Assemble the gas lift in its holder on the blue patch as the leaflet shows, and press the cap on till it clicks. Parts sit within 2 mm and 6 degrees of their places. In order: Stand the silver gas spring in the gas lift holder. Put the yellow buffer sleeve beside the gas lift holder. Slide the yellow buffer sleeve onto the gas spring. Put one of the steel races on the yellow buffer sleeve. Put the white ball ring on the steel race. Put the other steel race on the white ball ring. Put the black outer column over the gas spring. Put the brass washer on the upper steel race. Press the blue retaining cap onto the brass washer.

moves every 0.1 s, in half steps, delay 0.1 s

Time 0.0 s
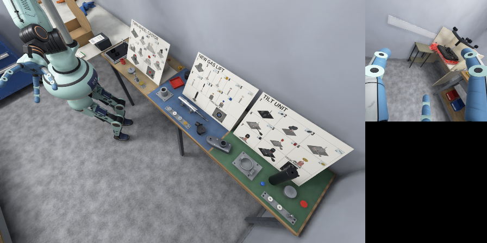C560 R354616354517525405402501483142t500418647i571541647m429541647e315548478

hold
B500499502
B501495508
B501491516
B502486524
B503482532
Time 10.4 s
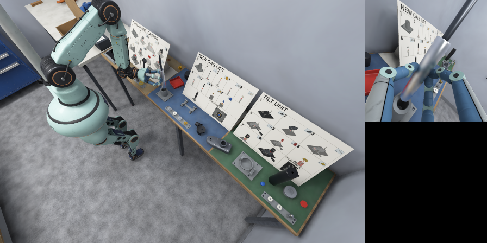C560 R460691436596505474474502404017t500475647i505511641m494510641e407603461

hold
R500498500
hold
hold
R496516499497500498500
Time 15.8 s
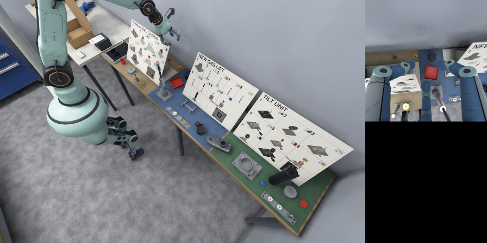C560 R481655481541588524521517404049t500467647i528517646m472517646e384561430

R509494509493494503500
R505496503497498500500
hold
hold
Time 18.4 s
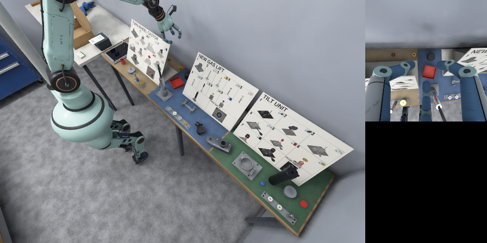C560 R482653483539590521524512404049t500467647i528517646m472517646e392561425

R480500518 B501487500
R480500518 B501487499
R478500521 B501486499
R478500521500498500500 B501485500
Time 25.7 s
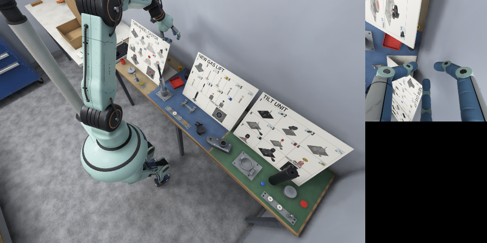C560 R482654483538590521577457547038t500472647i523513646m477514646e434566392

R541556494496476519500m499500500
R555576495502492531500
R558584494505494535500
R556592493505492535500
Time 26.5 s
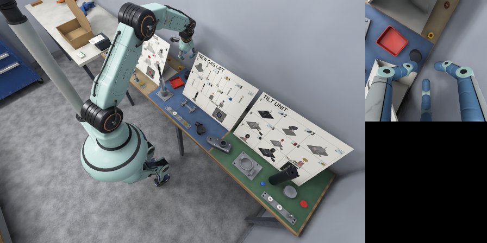C560 R500689481497596527573484566039t500472647i523513646m476514646e457584401

R492604504501500506500
R477594523500502503500
R467580540500502503500
R461554555
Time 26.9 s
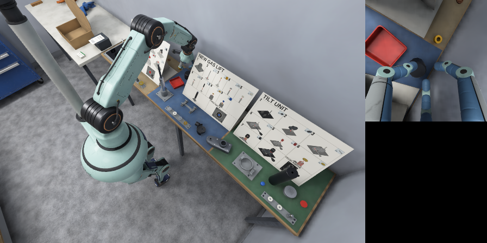C560 R497711484492596527574488566039t500472647i523513646m476514646e462598408

R457532565500500500500
R459518564
R469508554500500500500
R482502532
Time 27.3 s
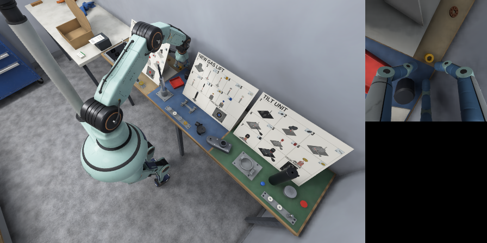C560 R488717497491596526574489566039t500472647i523513646m476514646e459609416

R492500514
hold
hold
hold
R499518504
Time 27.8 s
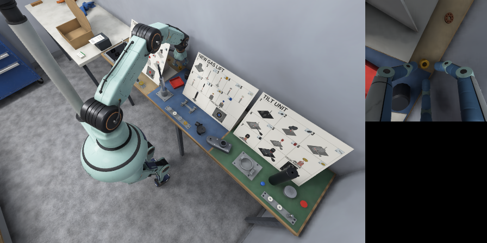C560 R486717500491596527574489566039t500472647i523513646m476514646e457612418

R501536508
R501540508
R499532504
R500528500
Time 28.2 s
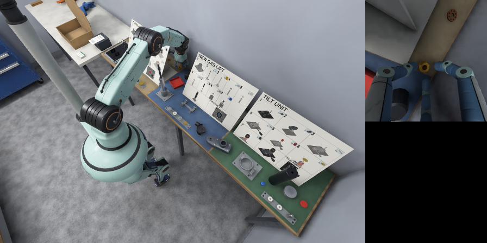C560 R486723502491596526574489566039t500472647i523513646m476514646e458617420

R500524500
R500516500
R500508500
hold
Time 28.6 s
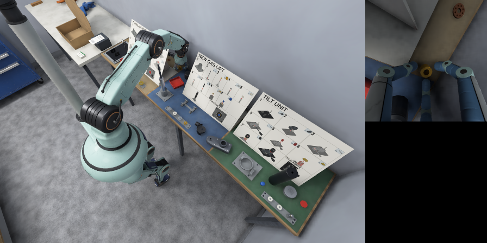C560 R486728502491596527574489566039t500472647i523513646m476514646e458621420

hold
hold
Rt500512500i491495500m510494500
hold
Rt500506500i496498500m505497500
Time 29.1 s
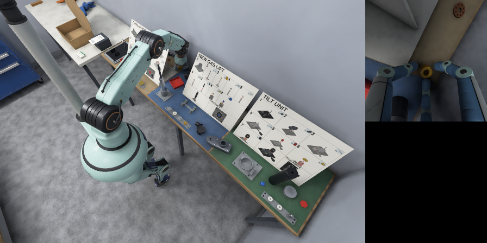C560 R486729502491596527574489566035t500475647i522513646m478513647e458621421

Rt500504498i495497498m505497498
Rt500507496i490494495m509495495
Rt500510495i486492493m513492493
hold
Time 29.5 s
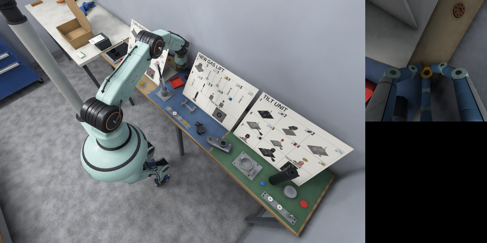C560 R486729502491596527574489566020t500483646i516509646m484509646e458621421

Ri488493494m512493494
hold
hold
R502474494
R505448486
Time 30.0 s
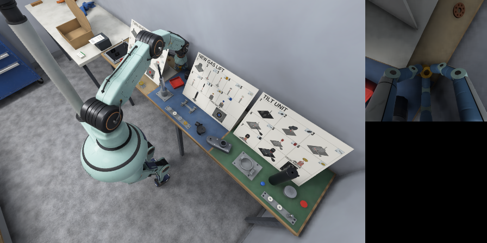C560 R486729502491596527574489566019t500483646i515509646m484509646e458621421

R515444469502500501500
R527454448503498502500
R537462431507498505500
R539464420505498506500
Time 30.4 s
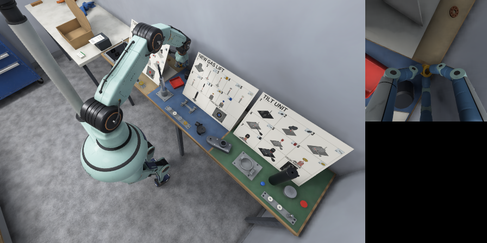C560 R489719497491596528574488566016t500484645i514508645m486508645e460609415

R525452420504498505500
R505436427503498502500
R482422443
R462416456
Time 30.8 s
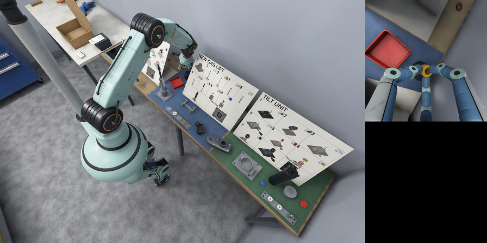C560 R495707478487594532574487567016t500484645i514508645m486508645e463593404

R455414463497500500500
R455414463
R455414463497502500500m510492495
R455414463
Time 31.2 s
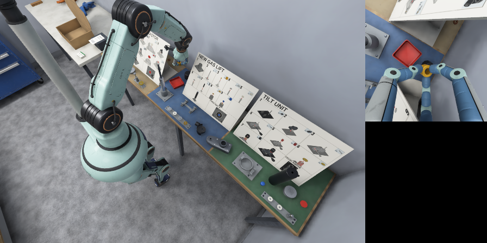C560 R488691470488594532574487566016t500484645i514508645m486508645e454576393

R453418459497500500500
R452422454497500498500
R450426450
R449432444
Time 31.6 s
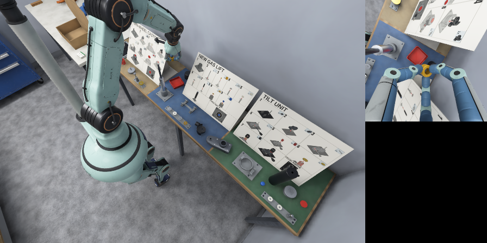C560 R478673461489594531574487566016t500484645i513508645m485508646e443562380

R447440436500500500500
R449446434500500497500
R456458442
R467470457i491493495m510493494
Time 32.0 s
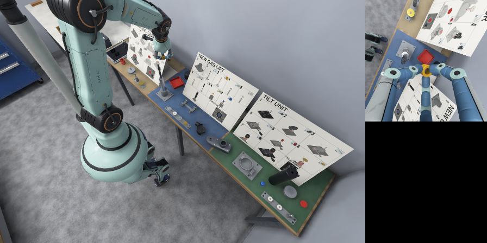C560 R465657446491594532574485566016t500484645i513508645m485508646e431552363

R481484474500500500500
R493494490
hold
hold
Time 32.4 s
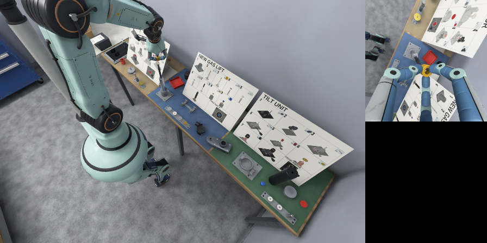C560 R461652439492594532574484565016t500484645i514507645m486508645e426550355

R521500481500488503500
R539504459504476505500
R543518457505470506500
R537538462505468506500
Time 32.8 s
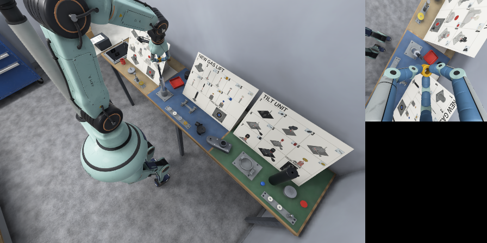C560 R465653435487594532568485572016t500484645i514507645m486508645e427550356

R527558472505466506500
R518576481507466505500
R514584488507466505500
R513586489505468506500
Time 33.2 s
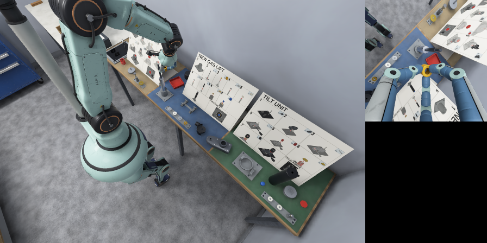C560 R471665428475591531549484586016t500484645i514507645m486508645e436553363

R513590489505468506500m509492495
R513590489507468505500
R511588488507468505500
R511588488507466505500
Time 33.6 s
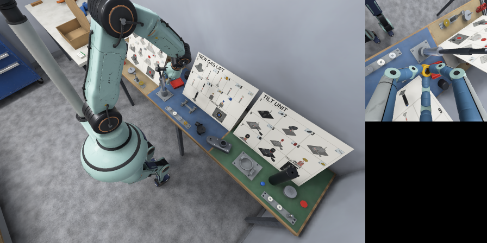C560 R473682426464589528530483594016t500484645i514507645m486508645e452563373

R513586489507468505500
R513588489507468505500
R513588489507468505500
R510584490505470503500
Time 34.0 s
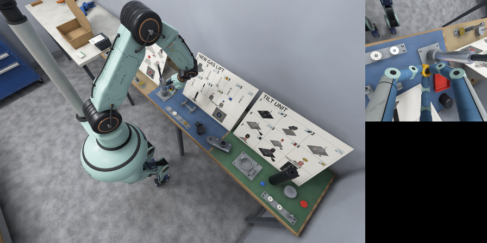C560 R475704423453586521504478597016t500484645i514507645m485507645e467577382

R507568493503478502500
R505550496502488501500
R502536497502494501500
R501528496500496500500
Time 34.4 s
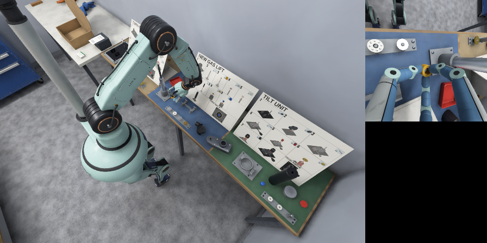C560 R477719422447584515488475596016t500484645i514507645m485507645e476590388

R501526498
R500526500
R500526500
R500522500
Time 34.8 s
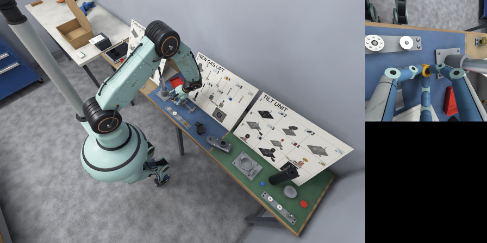C560 R477725421447583514486475596016t500484645i514507645m485507645e478595390

R500514500
hold
R500502500
hold
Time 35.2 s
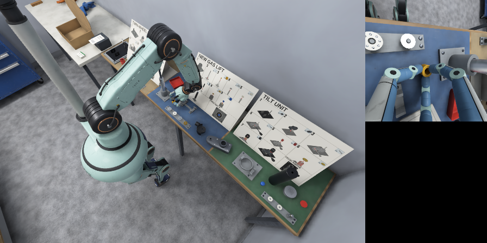C560 R477728421447584514486475596016t500484645i514507645m485507645e479598391

hold
hold
Rt500504498i495497497m505496497
Rt500499500i499500500m501500500
Rt500498500i502501500m498501500
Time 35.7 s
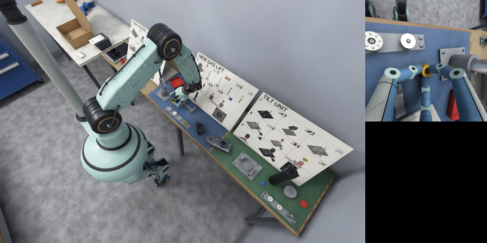C560 R477729421447584514486475596017t500483645i514507645m485508645e479598391

Rt500496500i504502500m496502500
Rt500493501i508505501m493505501
Rt500493501i507505501m494504501
Ri505504501m496503501
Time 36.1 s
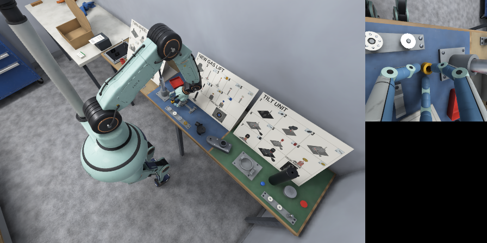C560 R477729421447584514486475596028t500477646i519510646m481511646e479598391

hold
R499498502499500494500i502501500
R497496500496500485500m499501500
R496496499493500478500
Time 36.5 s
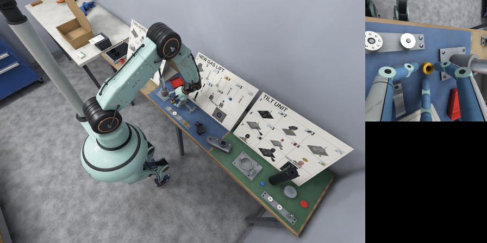C560 R477729421448584514486476596035t500474646i522513646m478512647e479597391

R494496501493500475500
R494496501494500474500
R496498499492500473500
R496500499491498474500
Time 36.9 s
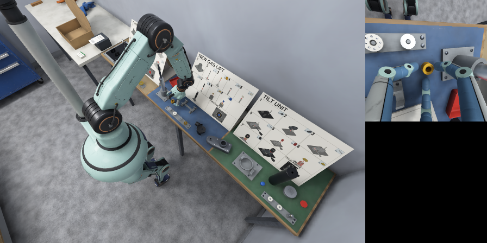C560 R477728421467594509482484597036t500474646i523513646m477513647e472590392

R494500501491498474500
R496500499492500473500
R496502499492500473500
R496502499491500474500
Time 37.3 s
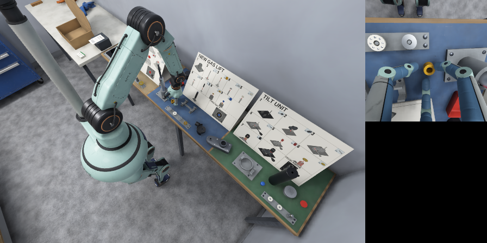C560 R476728421486599503479494598036t500474646i523513646m477513647e465585395

R497502500492500480500
R497502500498500486500
hold
R500500500498500499500
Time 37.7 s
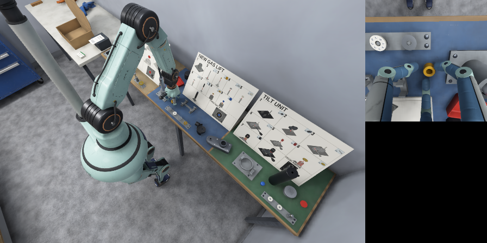C560 R476729421499600500479500598036t500474646i523513646m477513647e460584398

R502500501498500499500
R500500500
hold
hold
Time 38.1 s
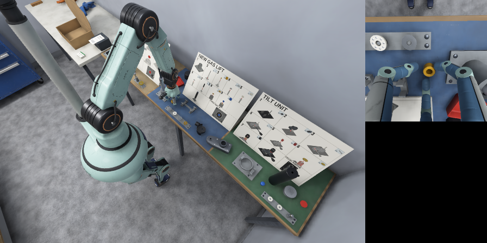C560 R476728421500600500478500598036t500474646i523513646m477513647e459583398

R495502504t500510500i490495500m509495500
R491502506t500503499i497498499m504498499
Rt500503500i497498500m503498500
R497500500t500504500i496498500m504498500
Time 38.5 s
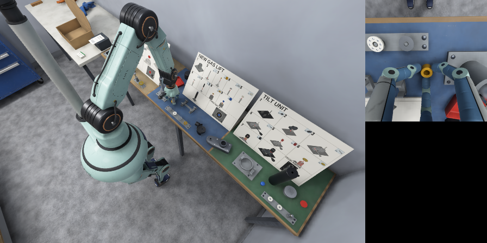C560 R475729421500600500479500598025t500480646i518511646m482510647e459584399

Rt500503501i497498501
Rt500504500i496498500m504498500
Rt500502499i497498498m504498498
Rt500506497i491495495m508495495
